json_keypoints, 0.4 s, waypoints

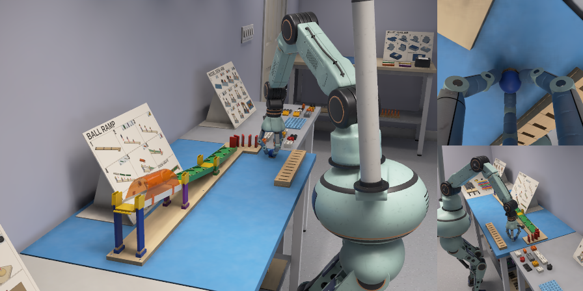R 297 -442 25, -1 1 -100, -100 -5 1, 28, tips 0 -22 147, 19 11 146, -19 11 147. Base. Camera -101 1548 679, 29 -91 -30, -95 -30 2
{"arm": {"points": [297.7, -442.9, 144.5, 320.5, -440.9, 24.3, 273.0, -443.4, 24.7], "thumb": [0.0, -21.8, 146.7], "index": [19.0, 11.1, 146.4], "middle": [-18.7, 10.8, 146.7]}, "base": [0.0, 0.0, 0.000]}

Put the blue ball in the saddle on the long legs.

{"arm": {"points": [299.5, -432.3, 162.5, 314.8, -430.2, 42.4, 282.3, -433.1, 42.6], "thumb": [0.0, -16.4, 145.1], "index": [12.7, 7.4, 144.0], "middle": [-11.5, 7.2, 144.2]}, "base": [0.1, -0.1, 0.000]}
